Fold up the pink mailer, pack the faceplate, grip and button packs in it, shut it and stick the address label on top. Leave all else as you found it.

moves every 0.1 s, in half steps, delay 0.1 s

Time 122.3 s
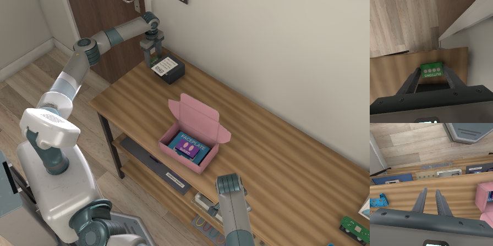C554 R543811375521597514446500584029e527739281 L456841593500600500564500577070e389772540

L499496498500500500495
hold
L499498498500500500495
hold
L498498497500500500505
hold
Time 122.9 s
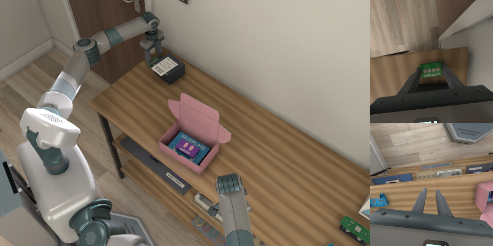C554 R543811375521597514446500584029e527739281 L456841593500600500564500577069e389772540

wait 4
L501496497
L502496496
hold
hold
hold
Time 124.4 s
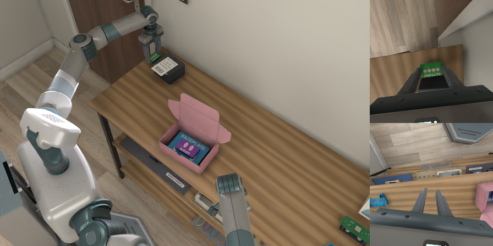C554 R543811375521597514446500584029e527739281 L455829590500600501568499574069e385766541

L435432371498538501500
L428462354498538501500e387492500
L424484345497538502500e387498493
L424494340497540502500e398498488
L422498339497540502500e406498486
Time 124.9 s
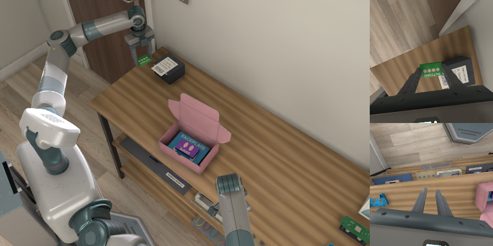C554 R543810375521597514446500584029e527739281 L444815567501600502584498554069e362762541

L422498339497540502500
L422498339496538500500
L424498340496538500500
L429498337497538502500
L442498336497538502500
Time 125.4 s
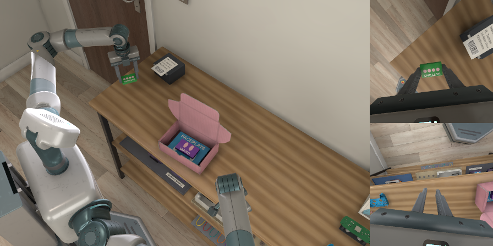C554 R543810375521597514446500584029e527739281 L429814535501600502595499530069e344761538

L472500336497538502500
L506502340497540502500
Re501500502 L549502356497540502500e620496526
L583504372497540502500
L609502392497538499500
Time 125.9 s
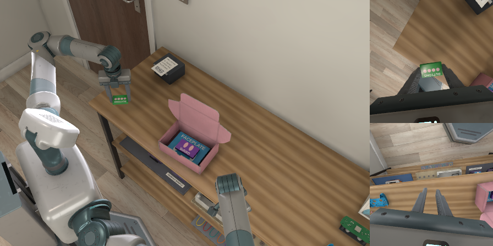C554 R543810375521597514446500584029e527739281 L425814504500600501600500503069e349761539

L624504404497538499500
L631502411499538498500
L633504414499538498500
L634504416499538498500
L632504417499538498500e669498458
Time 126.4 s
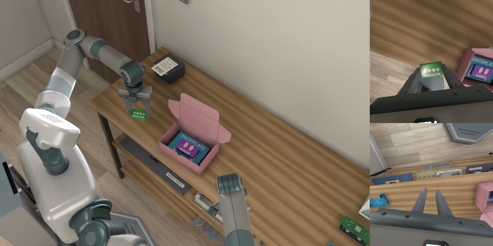C554 R543811375521597514446500584029e527739281 L449815485499600500597501477069e387761540

L632502417499540498500e663496448
L633502419501540497500e654500441
L633502419501538497500e647506434
L632502420501536497500e639506427
L632502420501526497500e630502421
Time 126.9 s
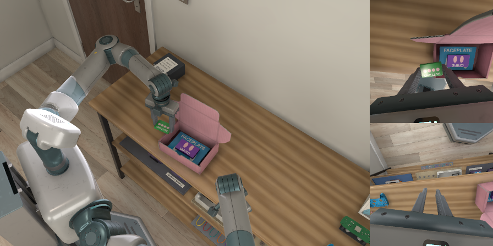C554 R544811375521597514446500584029e527739281 L476816468499600500587501452069e420761530

L625502424e617500420
L591502445
L552500470
hold
L503498501499500498500
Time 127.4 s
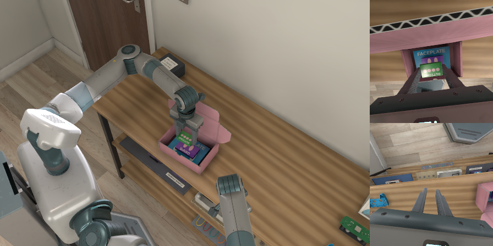C554 R544811375521597514446500584029e527739281 L498817455499600501581501442069e441761517

hold
hold
L496522500
L494544501
L495566503
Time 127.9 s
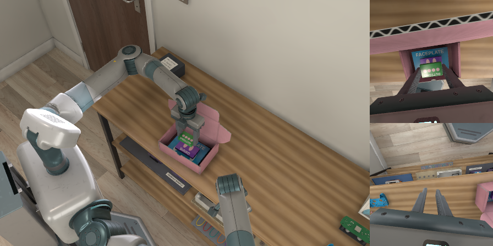C554 R544811375521597514446500584029e527739281 L498818455500600500581500442069e441762516

L497572502
L497566502
L496552500
L497532499
L497516499500500500514
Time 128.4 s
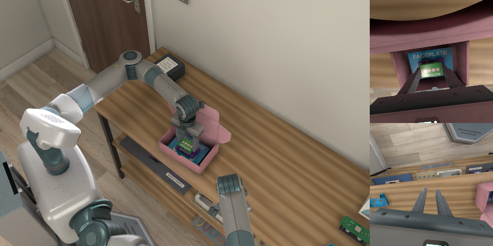C554 R544811375521597514446500584029e527739281 L498831455500600500581500442069e440770517

hold
hold
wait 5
L497500502
L495500503
hold
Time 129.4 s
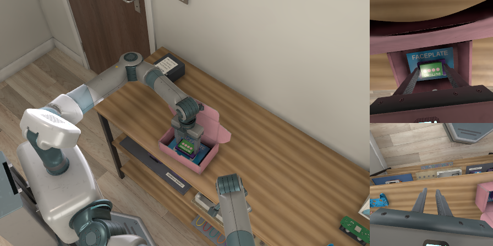C554 R544811375521597514446500584029e527739281 L498833455499600500581501442083e440771517

L497498502
hold
hold
R484484543498472504500 L497464499
R472472584495442508500 L499430498
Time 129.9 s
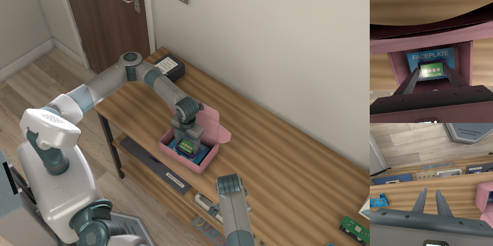C554 R543811375521597514446500584029e527739281 L498833456499600500581501442083e440771517

R462460616492418510500 L499408498499500498500
R458456628490410511500 L498410501
R456456629488408510500e537460638 L496436500e503458498
R456454629486406508500e531462648 L497462499
R456454629488406507500e524466655
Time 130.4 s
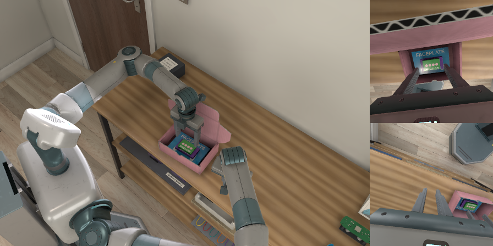C554 R537803398506599515410499543029e534732300 L498818455500600500581500442083e440763517

R456454629487406506500
R458456628486406504500
R459456627487406501500
R461454626487406499500
R464456619486410497500
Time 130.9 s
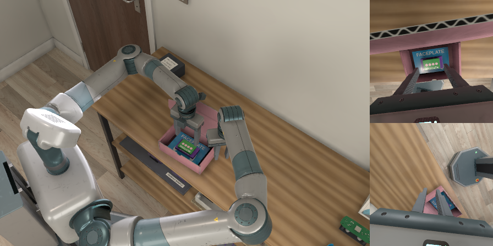C554 R529794424496600505402497480029e537726332 L498817455500600500581500442083e440761517

R471468586491434496500
hold
hold
hold
hold
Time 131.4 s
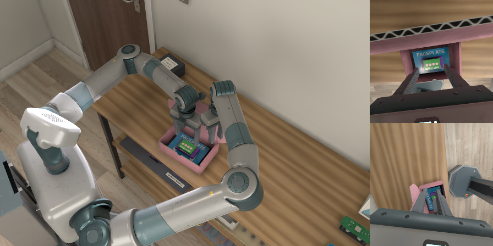C554 R525790437497600498415496447029e534724353 L498817456500600500581500442083e440761517

hold
R498498501500500500500 B500499500
B498494506
R499498498 B494483516
L498498497 B489470528
